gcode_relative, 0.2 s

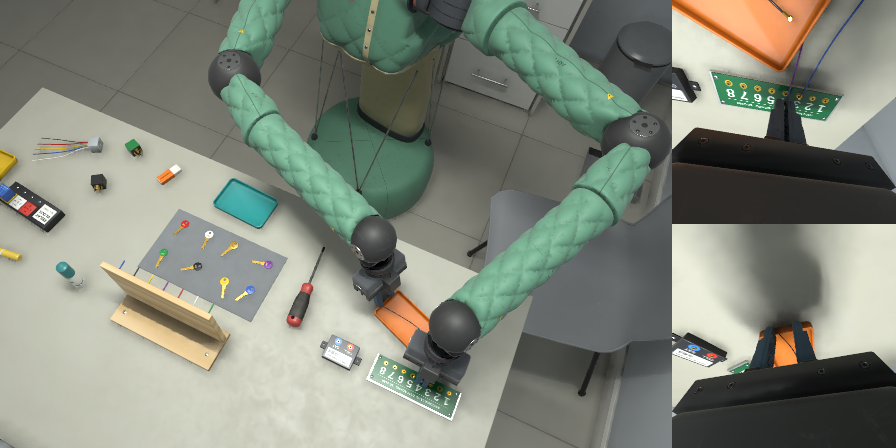R 734 500 27, 4 26 -97, -98 18 0, 25. L 835 663 39, 25 4 -97, -15 99 0, 3. Camera 1122 646 1108, -38 -28 -88, -60 80 1

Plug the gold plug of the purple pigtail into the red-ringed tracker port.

T1 G91 G1 X0.0 Y0.0 Z0.0 A0.0 B0.0 C0.0 S24.4
T2 G91 G1 X13.2 Y2.0 Z3.2 A0.0 B0.0 C0.0 S0.0
